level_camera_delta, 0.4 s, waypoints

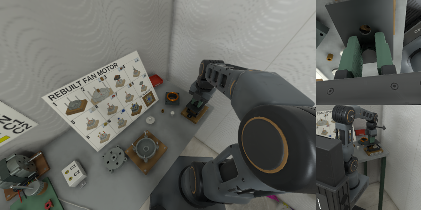R 196 444 368, 0 100 1, 74 0 -67, 22. Base. Camera 551, 0 79 62, 100 0 0

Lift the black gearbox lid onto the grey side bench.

R449516440500500500479 B500500500
